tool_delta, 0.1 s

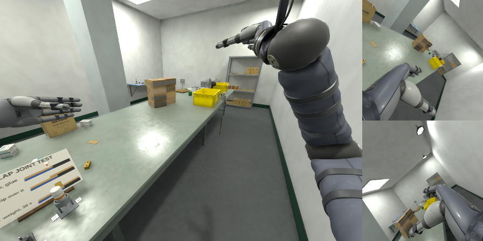R 161 -74 447, -53 3 85, 78 -37 50, 96, tips 15 -12 123, 21 106 124, 4 106 125, -13 107 122, -28 104 102. L -321 104 339, 88 12 46, 47 -14 -87, 96, tips 15 12 123, 21 -106 124, 4 -106 125, -13 -107 122, -28 -104 102. Base. Head -13 25. Camera 641, 0 42 91, 100 0 0

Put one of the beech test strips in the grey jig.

R502499497500500500500 L501503499500500500500 B539500500
